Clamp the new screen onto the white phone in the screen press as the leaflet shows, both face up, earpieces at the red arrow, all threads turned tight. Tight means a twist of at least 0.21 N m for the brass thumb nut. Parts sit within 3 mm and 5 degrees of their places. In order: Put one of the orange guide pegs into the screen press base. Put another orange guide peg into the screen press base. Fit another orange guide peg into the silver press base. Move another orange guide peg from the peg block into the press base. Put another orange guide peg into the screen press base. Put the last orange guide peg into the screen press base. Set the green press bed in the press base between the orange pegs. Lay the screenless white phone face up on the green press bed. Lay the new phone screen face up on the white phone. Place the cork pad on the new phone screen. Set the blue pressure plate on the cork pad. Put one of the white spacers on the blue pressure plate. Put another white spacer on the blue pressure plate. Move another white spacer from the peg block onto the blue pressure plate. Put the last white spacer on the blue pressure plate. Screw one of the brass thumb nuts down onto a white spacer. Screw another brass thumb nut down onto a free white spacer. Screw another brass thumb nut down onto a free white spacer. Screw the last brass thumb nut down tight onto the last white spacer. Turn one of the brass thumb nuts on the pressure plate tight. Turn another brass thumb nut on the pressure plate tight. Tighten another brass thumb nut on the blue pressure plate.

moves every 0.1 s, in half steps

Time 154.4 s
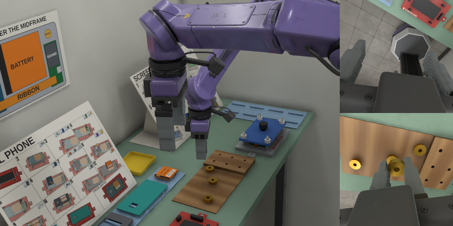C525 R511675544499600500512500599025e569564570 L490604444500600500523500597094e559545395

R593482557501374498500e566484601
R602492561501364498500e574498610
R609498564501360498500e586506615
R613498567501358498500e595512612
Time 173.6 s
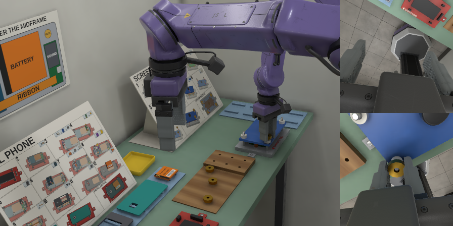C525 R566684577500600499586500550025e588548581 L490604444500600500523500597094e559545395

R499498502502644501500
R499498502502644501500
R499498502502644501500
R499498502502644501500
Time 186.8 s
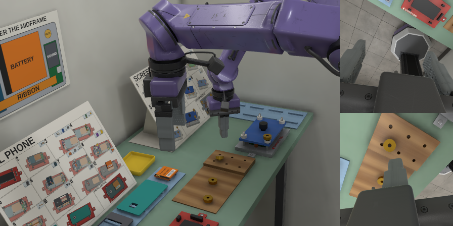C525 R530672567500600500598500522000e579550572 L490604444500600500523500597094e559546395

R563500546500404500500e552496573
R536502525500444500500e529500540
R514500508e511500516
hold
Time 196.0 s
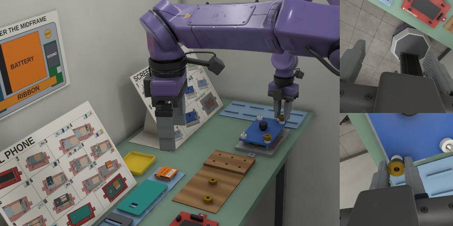C525 R586683610499600500431500573026e605548594 L490604444500600500523500597094e559545395

R502502501498646499500
R502502501498646499500
R502502501498646499500
R502502501500646500500
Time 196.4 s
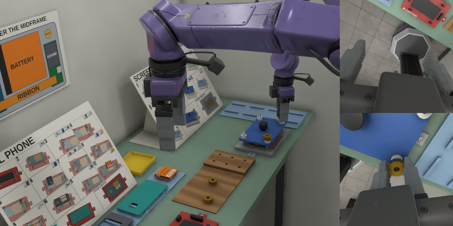C525 R586683610500600500503500600025e600547591 L490604444500600500523500597094e559545395

R502502501499646502500
R502502501499646502500
R502502501499646502500
R502502501497646500500
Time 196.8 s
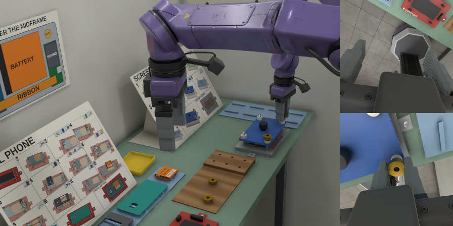C525 R586683610500600500573500568025e596548588 L490604444500600500523500597094e559545395

R502502501497646500500
R502502501499644502500
R502502501500644500500e459508471
R502502501500646500500
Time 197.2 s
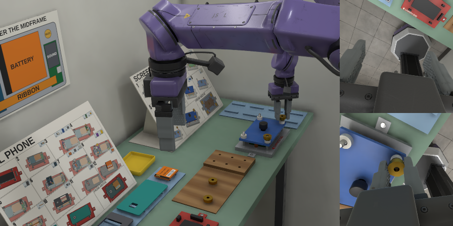C525 R586683610500600500600500497025e591548584 L490604444500600500523500597094e559545395

R502502501500646500500
R502502501499646502500
R502502501499646502500
R502502501499646502500
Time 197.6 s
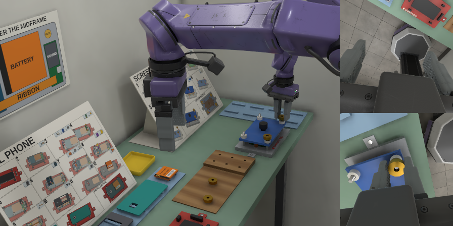C525 R586683610500600500568500427025e584550580 L490604444500600500523500597094e559545395

R502502501500646500500e458518463
R502502501500644500500
R502502501500644500500
R502502501498638499500
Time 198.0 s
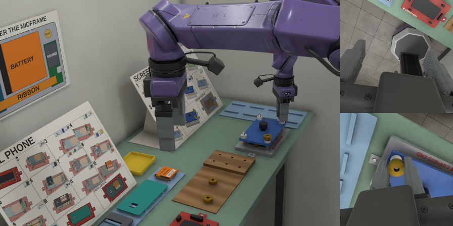C525 R586683610500600500497500400025e579552575 L490604444500600500523500597094e559545395

R503502500498602499500
R503502500500554500511
R503502500500482500500e499502502
R500502500500424500500
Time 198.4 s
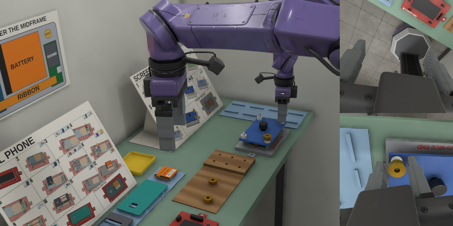C525 R587684610500600500480500402036e577553573 L490603444500600500523500597094e559545395

R500500500500382500500
R498500499500364500500
R500498500500358500500
R500500500500356500500
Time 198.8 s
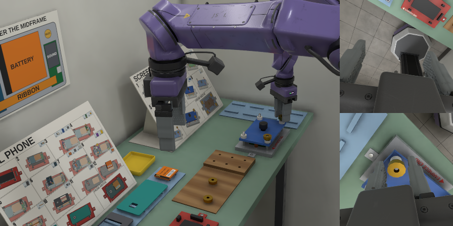C525 R586684610500600500543500410036e581552576 L490604444500600500523500597094e559545395

R500500500500356500500e530488526
R500500500500356500500
R500500500501356498500
R500500500501356498500
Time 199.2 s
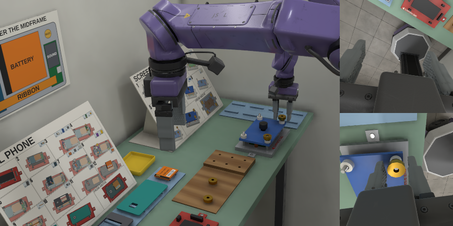C525 R586684610500600500594500466036e586550581 L490604444500600500523500597094e559545395

R500500500502354501500
R500500500500354500500
R500500500500356500500
R500500500500356500500
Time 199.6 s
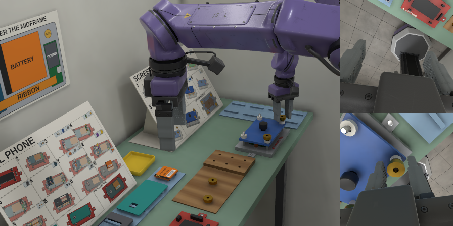C525 R586684610500600499590500543036e592548585 L490603444500600500523500597094e559545395

R500498500500356500500
R500500500500356500500
R500500500502356501500
R500500500502356501500
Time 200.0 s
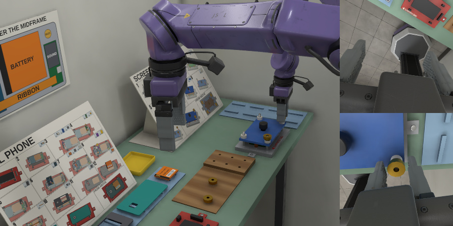C525 R586684610500600499533501594036e597548589 L490604444500600500523500597094e559545395

R500500500503356500500
R500500500503356500500
R500500500501356498500
R500500500500356500500
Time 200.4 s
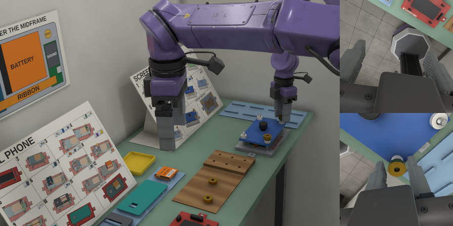C525 R586684610500600500457500590036e601548592 L490604444500600500523500597094e559545395

R499500502500356500500
R500500500500356500500
R500500500503356500500e526502515
R500500500503356500500
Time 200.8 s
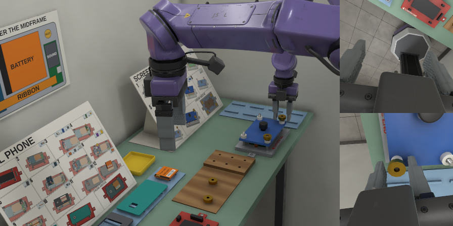C525 R586684610500600500406500533036e606548595 L490603444500600500523500597094e559545395

R500500500502356501500
R500498500500364500500e538508522
R502500501500400500500
R502500501
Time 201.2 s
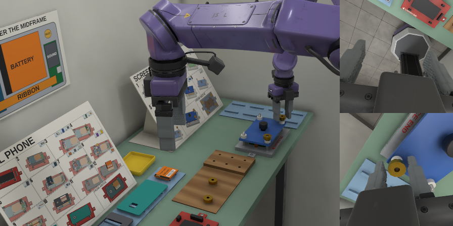C525 R586684610500600499406500467036e612549598 L490603444500600500523500597094e559545395

hold
hold
R500500500500498500500
hold
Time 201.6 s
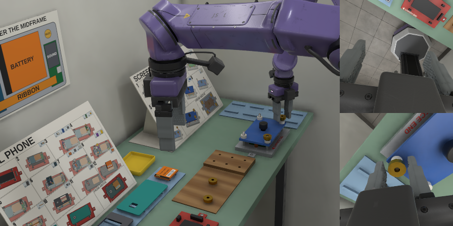C525 R586684610500600500408500461036e612549599 L490604444500600500523500597094e559545395

hold
R500500500500544500464
R500500500500588500500
R503500500500622500500
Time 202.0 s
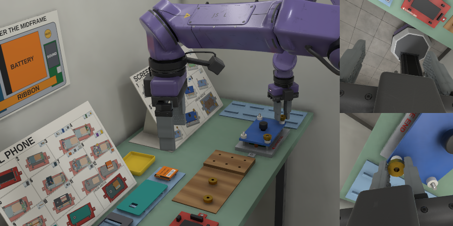C525 R586684610499600499401499486025e611549598 L490604444500600500523500597094e559545395

R501500498500638500500
R501500498500642500500
R501500498498644499500
R500500500498644499500
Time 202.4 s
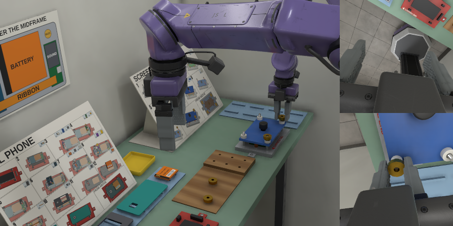C525 R586684610500600500419500559025e605548594 L490604444500600500523500597094e559545395

R500500500498644499500
R500500500500644500500
R500500500500644500500
R500500500499644502500
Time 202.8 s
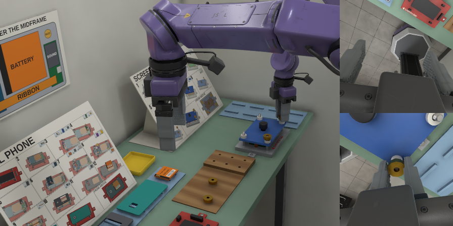C525 R586684610500600500484500599025e600548591 L490604444500600500523500597094e559545395

R500500500499644502500
R500500500499644502500
R499498502499644502500
R499498502499644502500
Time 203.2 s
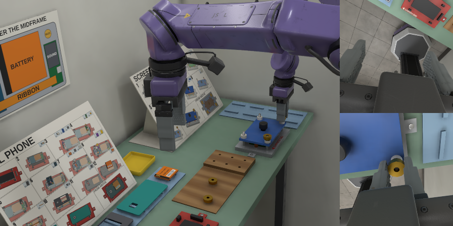C525 R586684610500600500558500581025e596548588 L490604444500600500523500597094e559545395

R499500502499644502500
R499500502499644502500
R499500502499644502500e465506473
R499500502499644502500
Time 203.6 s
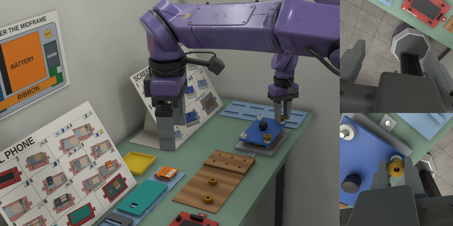C525 R586684610500600500599500516025e591549585 L490604444500600500523500597094e559545395

R499500502499644502500
R500500503499644502500
R500500503500644500500
R500500503500646500500
